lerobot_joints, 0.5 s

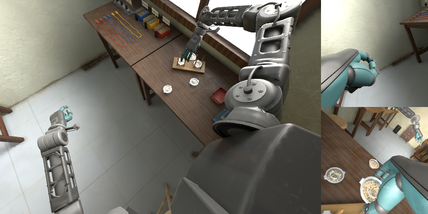R joints 47 96 -81 66 -36 80 55, 291 -671 156, 1 0 -100, 19 98 0, 50, tips 16 11 125, 21 79 126, 4 75 126, -13 112 120. L joints 46 13 -49 65 30 -37 19, 719 22 126, 25 -21 -95, -88 35 -31, 0, tips 33 -78 95, 29 -110 122, 6 -40 64, -10 -38 59. Torso joints 409. Base. Camera 186 -49 767, 17 -32 -93, -88 -47 0
{"right_j1.pos": 47.2, "right_j2.pos": 95.9, "right_j3.pos": -80.8, "right_j4.pos": 65.8, "right_j5.pos": -36.5, "right_j6.pos": 80.1, "right_j7.pos": 54.8, "right_grip.pos": 53, "right_thumb_x.pos": 16.1, "right_thumb_y.pos": 11.4, "right_thumb_z.pos": 124.9, "right_index_x.pos": 20.9, "right_index_y.pos": 78.9, "right_index_z.pos": 126.0, "right_middle_x.pos": 4.3, "right_middle_y.pos": 74.9, "right_middle_z.pos": 125.7, "right_ring_x.pos": -12.8, "right_ring_y.pos": 112.4, "right_ring_z.pos": 119.9, "left_j1.pos": 45.8, "left_j2.pos": 12.9, "left_j3.pos": -49.3, "left_j4.pos": 64.6, "left_j5.pos": 30.0, "left_j6.pos": -36.8, "left_j7.pos": 19.4, "left_grip.pos": 0, "left_thumb_x.pos": 32.8, "left_thumb_y.pos": -78.4, "left_thumb_z.pos": 94.8, "left_index_x.pos": 28.8, "left_index_y.pos": -109.6, "left_index_z.pos": 121.5, "left_middle_x.pos": 5.6, "left_middle_y.pos": -40.2, "left_middle_z.pos": 64.0, "left_ring_x.pos": -9.9, "left_ring_y.pos": -37.5, "left_ring_z.pos": 58.6, "t1.pos": 408.7, "forward.pos": 0.0, "left.pos": 0.0, "turn_left.pos": 0.0}

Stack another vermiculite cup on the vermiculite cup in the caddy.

{"right_j1.pos": 50.1, "right_j2.pos": 105.1, "right_j3.pos": -91.6, "right_j4.pos": 69.1, "right_j5.pos": -21.2, "right_j6.pos": 65.7, "right_j7.pos": 67.3, "right_grip.pos": 50, "right_thumb_x.pos": 16.0, "right_thumb_y.pos": 14.1, "right_thumb_z.pos": 124.9, "right_index_x.pos": 20.5, "right_index_y.pos": 77.3, "right_index_z.pos": 125.9, "right_middle_x.pos": 4.3, "right_middle_y.pos": 74.8, "right_middle_z.pos": 125.7, "right_ring_x.pos": -12.7, "right_ring_y.pos": 111.6, "right_ring_z.pos": 119.9, "left_j1.pos": 45.8, "left_j2.pos": 12.9, "left_j3.pos": -49.3, "left_j4.pos": 64.6, "left_j5.pos": 29.9, "left_j6.pos": -36.8, "left_j7.pos": 19.5, "left_grip.pos": 0, "left_thumb_x.pos": 32.1, "left_thumb_y.pos": -78.8, "left_thumb_z.pos": 95.0, "left_index_x.pos": 28.8, "left_index_y.pos": -109.3, "left_index_z.pos": 121.7, "left_middle_x.pos": 5.6, "left_middle_y.pos": -39.9, "left_middle_z.pos": 63.9, "left_ring_x.pos": -9.9, "left_ring_y.pos": -37.5, "left_ring_z.pos": 59.3, "t1.pos": 408.6, "forward.pos": -0.1, "left.pos": -0.2, "turn_left.pos": 0.0}
